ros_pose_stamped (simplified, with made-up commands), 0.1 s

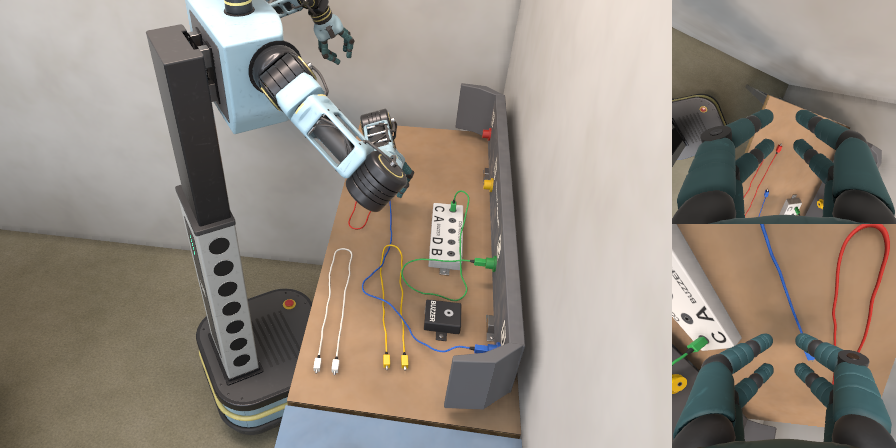R 358 -206 83, 28 1 -96, -63 75 -18, 22, tips 19 -19 131, 19 19 131, -19 20 131, -19 -20 131. L 422 257 249, 41 1 -91, 90 -17 40, 22, tips 19 19 131, 19 -19 131, -19 -19 131, -19 19 131. Base. Camera -302 -1285 1062, 31 68 -66, 91 -42 -2
right_pose: {position: {x: 0.3578, y: -0.2063, z: 0.0827}, orientation: {x: -0.349, y: 0.926, z: -0.045, w: 0.136}}
right_gripper: {position: 0.0221}
right_thumb: {thumb_x: 0.0187, thumb_y: -0.0189, thumb_z: 0.1309}
right_index: {index_x: 0.0186, index_y: 0.0195, index_z: 0.1310}
right_middle: {middle_x: -0.0186, middle_y: 0.0196, middle_z: 0.1311}
right_ring: {ring_x: -0.0186, ring_y: -0.0197, ring_z: 0.1311}
left_pose: {position: {x: 0.4219, y: 0.2571, z: 0.2488}, orientation: {x: 0.746, y: 0.632, z: 0.162, w: 0.132}}
left_gripper: {position: 0.0218}
left_thumb: {thumb_x: 0.0186, thumb_y: 0.0194, thumb_z: 0.1309}
left_index: {index_x: 0.0186, index_y: -0.0186, index_z: 0.1313}
left_middle: {middle_x: -0.0186, middle_y: -0.0186, middle_z: 0.1313}
left_ring: {ring_x: -0.0186, ring_y: 0.0186, ring_z: 0.1313}
base: {forward: 0.0000, left: 0.0000, turn_left: 0.000}

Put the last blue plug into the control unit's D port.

right_pose: {position: {x: 0.3550, y: -0.1738, z: 0.0684}, orientation: {x: -0.476, y: 0.867, z: -0.041, w: 0.143}}
right_gripper: {position: 0.0225}
right_thumb: {thumb_x: 0.0187, thumb_y: -0.0196, thumb_z: 0.1308}
right_index: {index_x: 0.0186, index_y: 0.0196, index_z: 0.1309}
right_middle: {middle_x: -0.0186, middle_y: 0.0193, middle_z: 0.1311}
right_ring: {ring_x: -0.0186, ring_y: -0.0194, ring_z: 0.1310}
left_pose: {position: {x: 0.4217, y: 0.2570, z: 0.2487}, orientation: {x: 0.747, y: 0.631, z: 0.163, w: 0.132}}
left_gripper: {position: 0.0221}
left_thumb: {thumb_x: 0.0186, thumb_y: 0.0193, thumb_z: 0.1303}
left_index: {index_x: 0.0186, index_y: -0.0189, index_z: 0.1313}
left_middle: {middle_x: -0.0186, middle_y: -0.0189, middle_z: 0.1313}
left_ring: {ring_x: -0.0186, ring_y: 0.0189, ring_z: 0.1313}
base: {forward: 0.0000, left: 0.0001, turn_left: 0.000}
